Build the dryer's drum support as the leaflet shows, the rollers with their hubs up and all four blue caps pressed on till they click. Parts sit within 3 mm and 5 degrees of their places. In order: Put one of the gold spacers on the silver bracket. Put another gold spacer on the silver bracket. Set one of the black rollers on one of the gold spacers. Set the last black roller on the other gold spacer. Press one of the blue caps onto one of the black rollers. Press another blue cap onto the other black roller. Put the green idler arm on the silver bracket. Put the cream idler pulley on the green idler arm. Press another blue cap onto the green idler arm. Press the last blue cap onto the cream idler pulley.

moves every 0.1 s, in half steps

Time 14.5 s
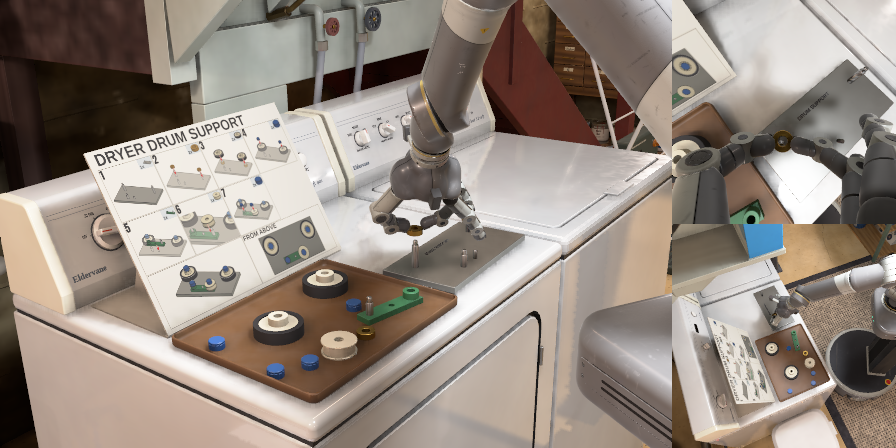C520 R532625578493586551598497518018t500477658i530604672m500518660r470606671e554504468

Ri500507495r500507495
Ri500507495r500507495
Ri500507495r500507495
Ri500507495r500507495
hold
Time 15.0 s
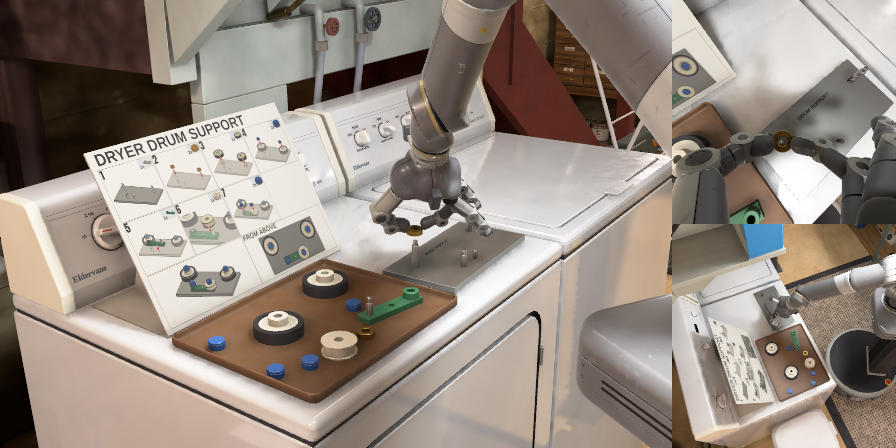C520 R532625578493586551598497518018t500477658i530615665m500518660r470616664e554504468

hold
R500508494
R503516488498500499500
R502520490
R502524496
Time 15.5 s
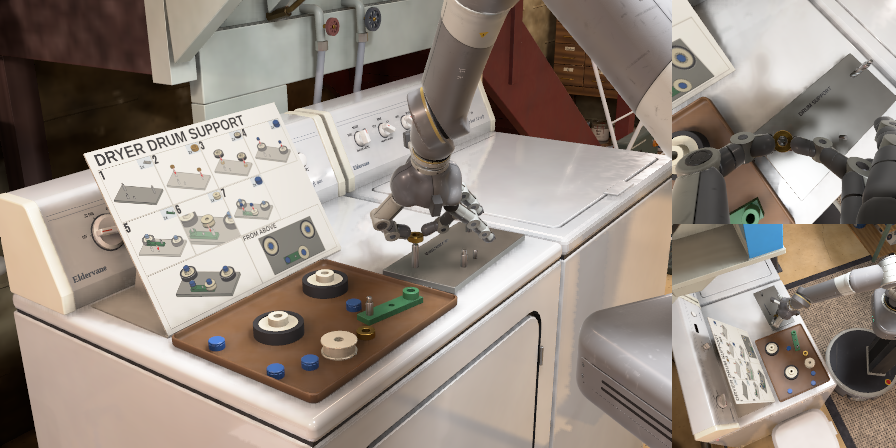C520 R532627577493586550598497518018t500477658i530617663m500518660r470618662e553504469

R501526498
R502522501
R500514500
hold
hold
hold
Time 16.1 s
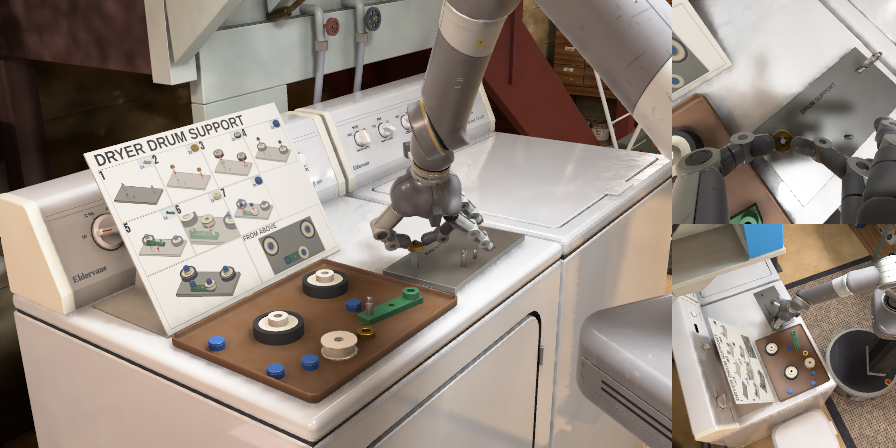C520 R532631577493586550598497518018t500477658i530617663m500518660r470618662e553506471

R502516501
R500530500
R500536500
R501532498
R503524499
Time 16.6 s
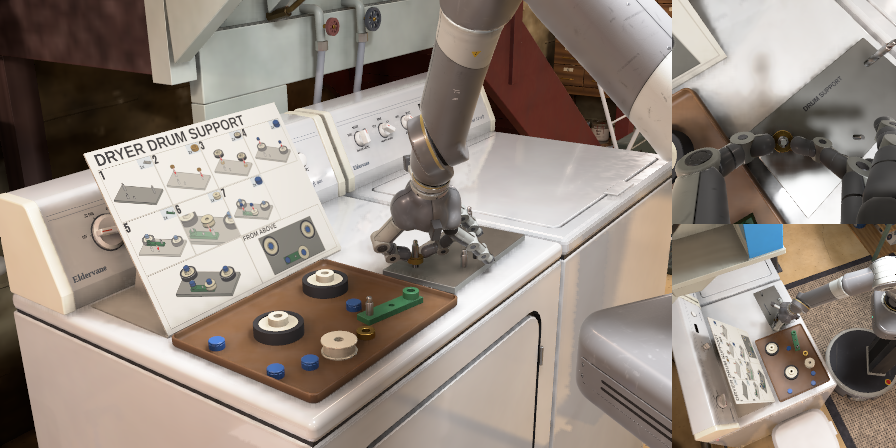C520 R533638577493586550598497518018t500477658i530617663m500518660r470618662e552508475

R500518500
R500512500
Ri500507495r500506494
Rr500506494
Ri500507494r500506494
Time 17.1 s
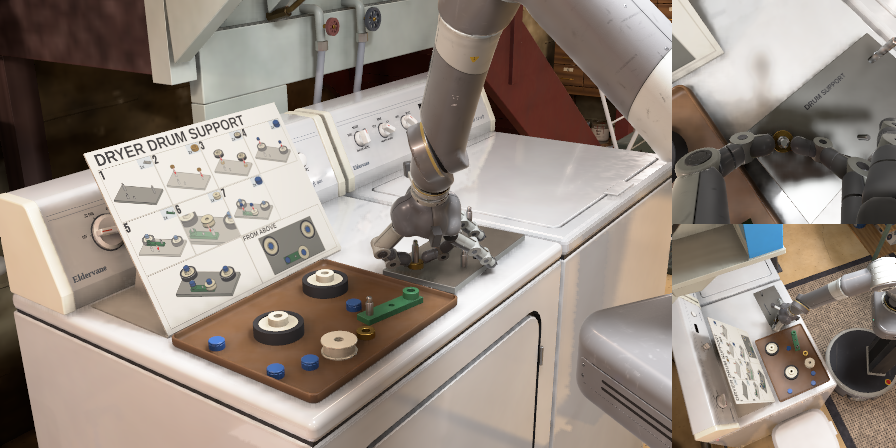C520 R533640577493586550598497518018t500477658i530623659m500518660r470624657e551509476

Rt500502499i500501499m500496498r500502499
Rt500501500i500499501m500499500r500498502
Rt500499500m500501500r500496504
Rt500498500i500499501m500502500
Rt500496500m500504500
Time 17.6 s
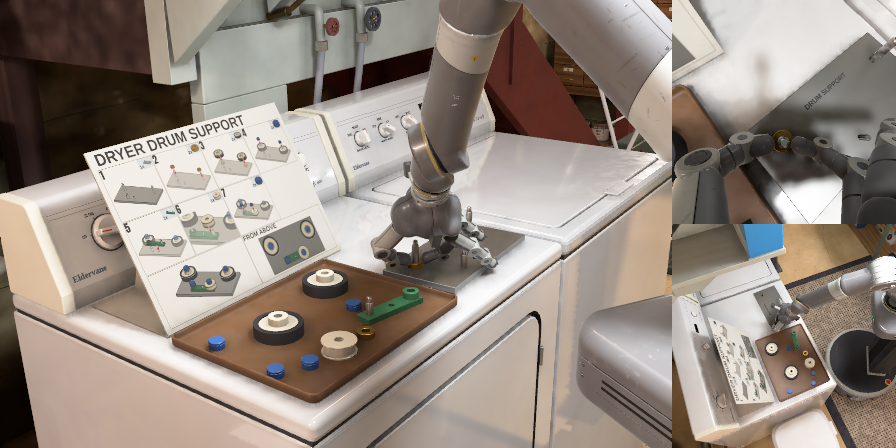C520 R533640577493586550598497518020t500476658i530622659m500519660r470623658e552509476

Rt500495500m500505500
R501498498
R497484492498502499500t500499500i500501499m500503500r500501499
R491472481497504501500i500502498
R478474454497508501500e489488439
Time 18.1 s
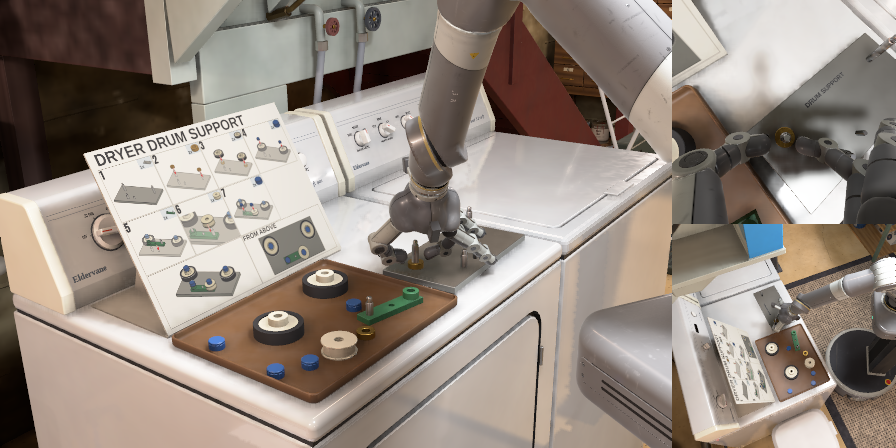C520 R532637574493587549599498517029t500472657i530622660m500524660r470623658e551508472

R470482427496510498500i500503497r500501499e477494416
R463486413494512498500i500504496r500501499e468502400
R459488407494514500500
R460492405492514499500
R460492405493514497500i500505496
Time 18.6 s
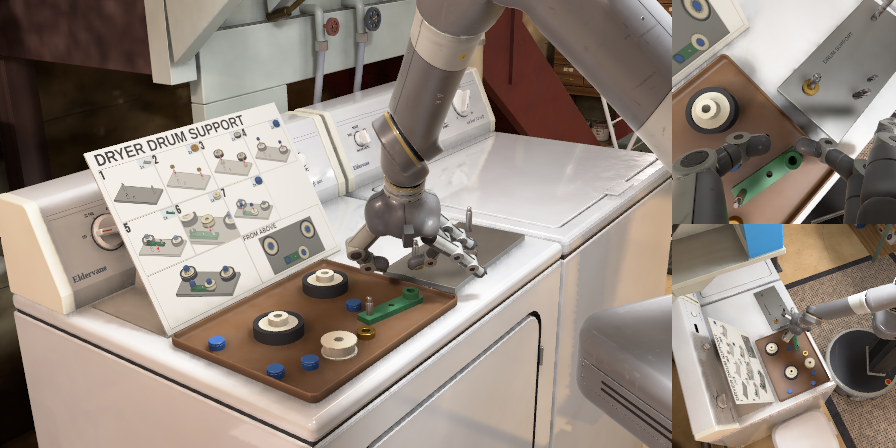C520 R522632551499589545600499506029t500472658i530621660m500525660r470624657e545508448

R460494405494514498500
R461496408494514500500i500503497
R464500411492514499500
R465504418492512499500
R472514434494510500500
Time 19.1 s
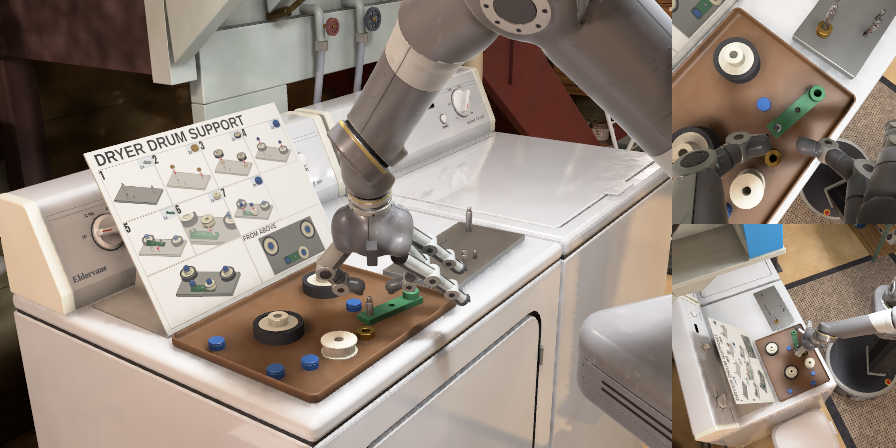C520 R512631526504592539600498493029t500473658i530625656m500525660r470624657e543512425

R480522455496510498500
R490518478
hold
R501502498
hold
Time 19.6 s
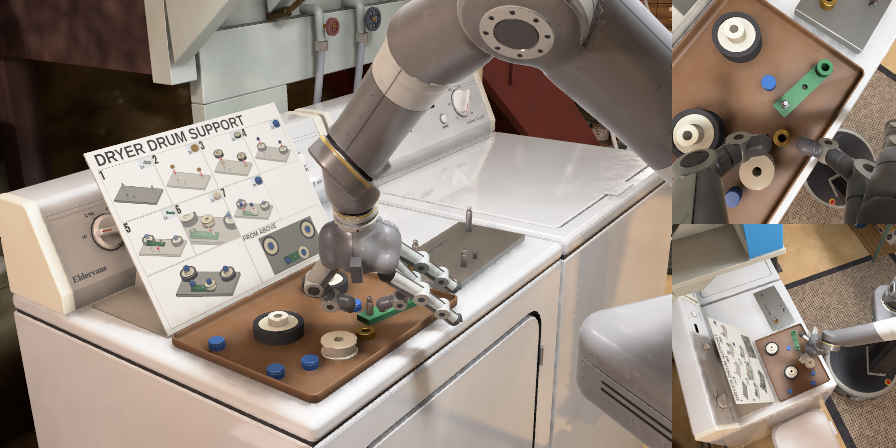C520 R509634520507592538599497488029t500473658i530625656m500525660r470624657e541516420

R500504500
R500520500
R500536500
R501542498
R503540499
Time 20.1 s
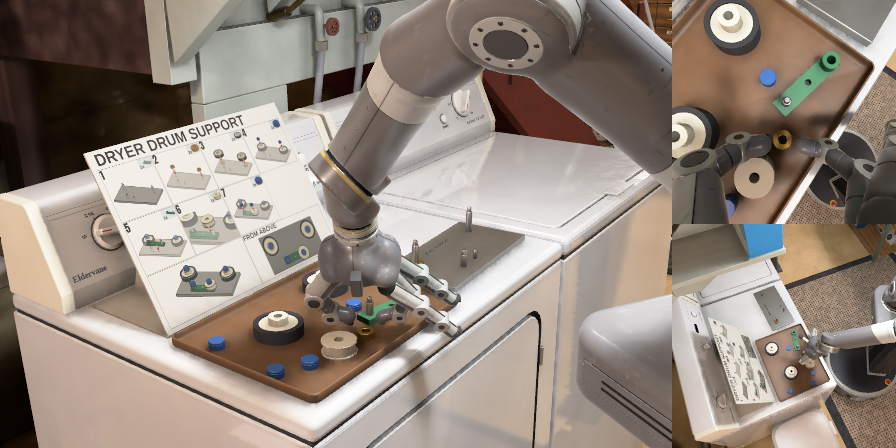C520 R509638520507592537599497489029t500473658i530625656m500525660r470624657e538518421

R502524501497500501500
R500508500
R500502500
hold
Rt500503500m500497500
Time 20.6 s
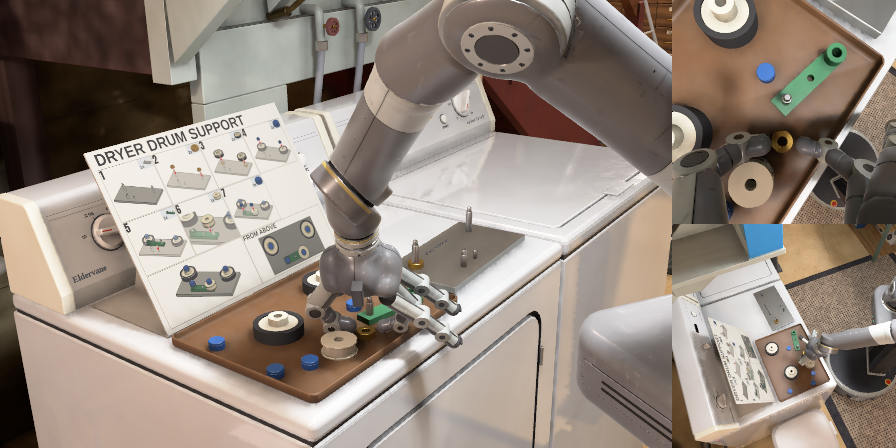C520 R509642520507593536599497489029t500473658i530625656m500525660r470624657e537519423

Rt500505500m500495500
hold
Rt500504500m500495500
Rt500503500m500495500
Rt500498500m500500501
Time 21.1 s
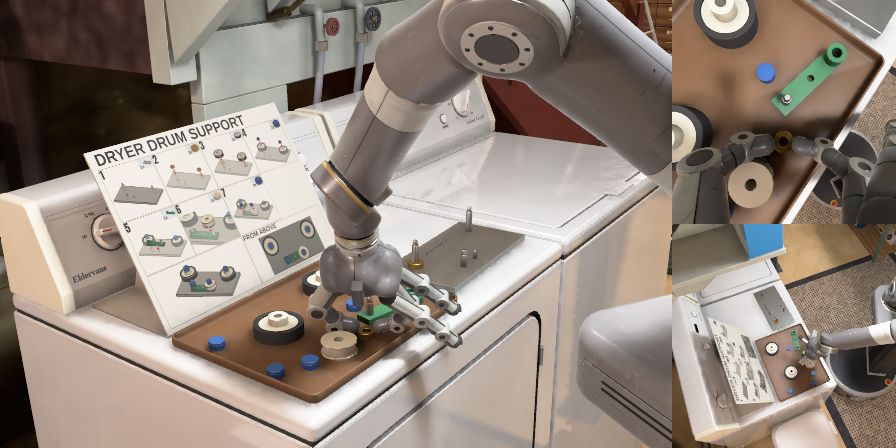C520 R509642520507593536599497489020t500477658i530625656m500520660r470624657e537519423

Rt500501499i500498502m500496498r500498502
Rt500504497i500493506m500492495r500494505
Rt500502498i500493506m500495497r500493506
Rt500504498i500492506m500493497r500492506
Rt500505498i500492506r500492506
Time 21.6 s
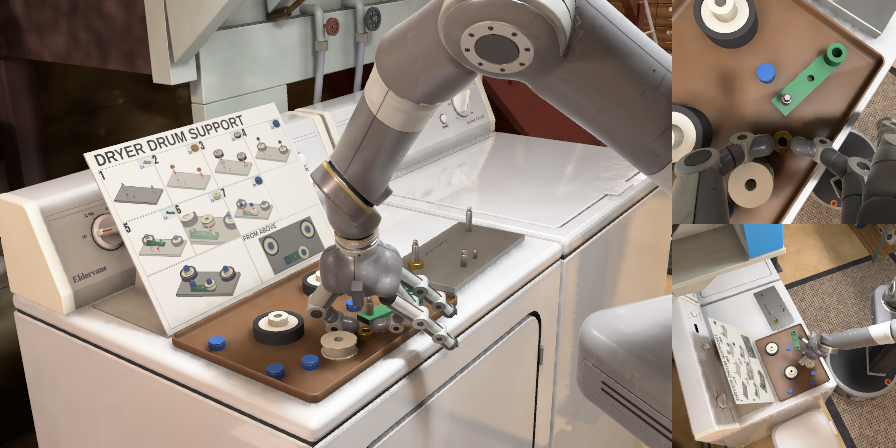C520 R509642520507593536599497489019t500476657i530618662m500518659r470618662e537519423

Ri500492506m500492497r500492506
R500498500t500506498i500492505m500491497r500492505
R500482500t500507497i500492505m500490496r500492505
R503462503500498500500i500492505r500492505
R514448523500494500500t500507497i500492505m500489495r500492505
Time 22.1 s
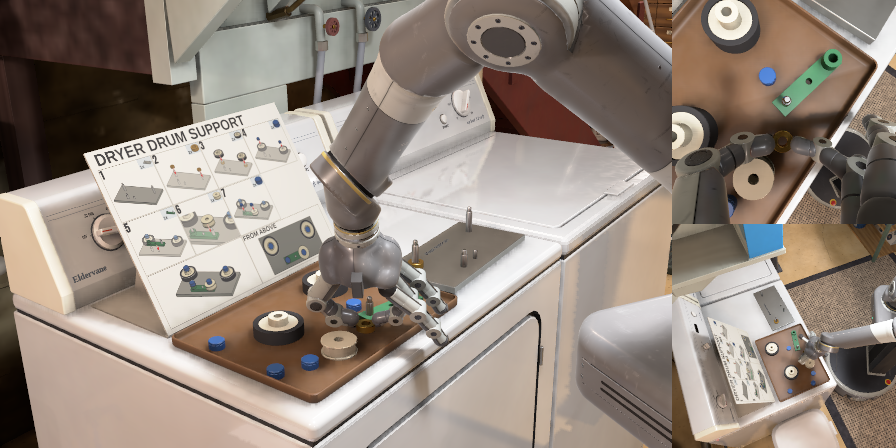C520 R509638520506593537599497489018t500477658i530606671m500518660r470606671e539517422

R525444548500492500500i500492505r500492504
R537458572500494500500i500494503r500493503
R545476584500494500500t500508496m500488494r500494503
R547488589500492500500i500498501
R547492589500492500500i500497501
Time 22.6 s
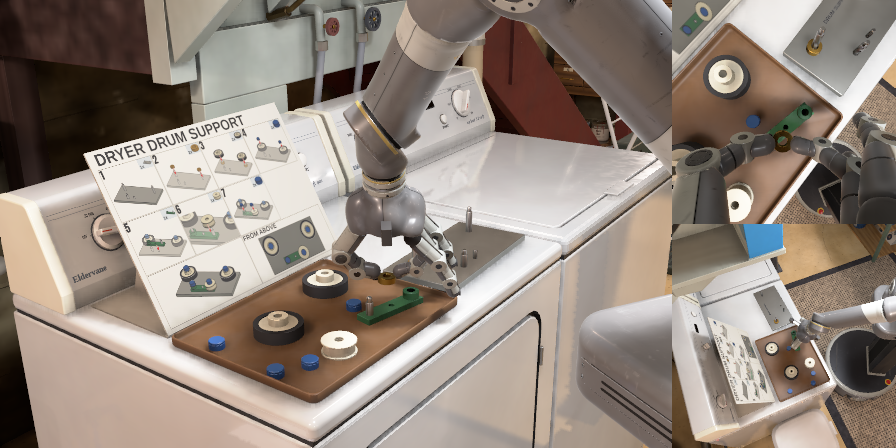C520 R519628539504593537600497497018t500477658i530598675m500518661r470596676e544508437

R549492590502494501500
R550492588502494501500
R547492589502492501500
R549492590500494500500
R549492590499494502500
